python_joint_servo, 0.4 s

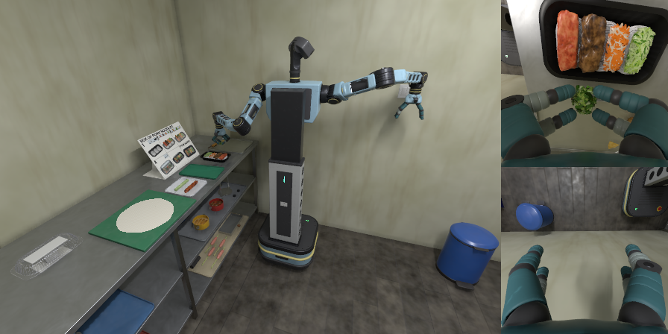R joints 47 124 -62 85 -66 83 55, 214 -672 1134, 0 0 -100, 0 100 0, 112, tips 19 -66 131, 19 66 131, -19 66 131, -19 -66 131. L joints -53 5 71 117 -128 94 42, 25 542 897, 2 0 -100, -9 100 0, 20, tips 19 18 108, 19 -18 109, -19 -18 109, -19 18 109. Torso joints 792. Base. Camera -1490 -344 1576, 82 35 -45, 37 -93 -5
right.servo_j([0.820, 2.172, -1.086, 1.487, -1.158, 1.447, 0.961])
right.gripper.move(0.112)
right.move_thumb(0.019, -0.066, 0.131)
right.move_index(0.019, 0.066, 0.131)
right.move_middle(-0.019, 0.066, 0.131)
right.move_ring(-0.019, -0.066, 0.131)
left.servo_j([-0.931, 0.083, 1.238, 2.043, -2.240, 1.642, 0.733])
left.gripper.move(0.020)
left.move_thumb(0.019, 0.018, 0.108)
left.move_index(0.019, -0.018, 0.109)
left.move_middle(-0.019, -0.018, 0.109)
left.move_ring(-0.019, 0.018, 0.109)
torso.move(0.792)
base.move(0.000, 0.000, 0.000)

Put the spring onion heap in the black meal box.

right.servo_j([0.819, 2.171, -1.085, 1.486, -1.158, 1.448, 0.961])
left.servo_j([-0.920, 0.004, 1.292, 1.896, -2.263, 1.555, 0.427])
left.gripper.move(0.005)
left.move_thumb(0.019, 0.016, 0.108)
left.move_index(0.019, -0.015, 0.107)
left.move_middle(-0.019, -0.015, 0.107)
left.move_ring(-0.019, 0.014, 0.107)
